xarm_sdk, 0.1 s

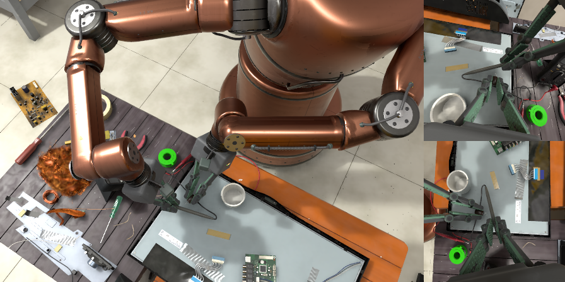R 452 -526 77, 17 28 -94, 86 -51 0, 9. L 436 -463 64, 33 -48 -82, -83 -56 0, 13. Camera 766 -481 1020, -44 10 -89, 26 97 -2
right.set_servo_cartesian([451.5, -525.6, 77.2, 179.9, -19.3, 59.4])
right.set_gripper_position(58)
left.set_servo_cartesian([435.6, -462.8, 64.4, -179.9, -35.2, -55.7])
left.set_gripper_position(80)

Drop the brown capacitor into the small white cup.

right.set_gripper_position(2)
left.set_servo_cartesian([434.0, -425.1, 92.7, -180.1, -33.4, -55.5])
left.set_gripper_position(0)
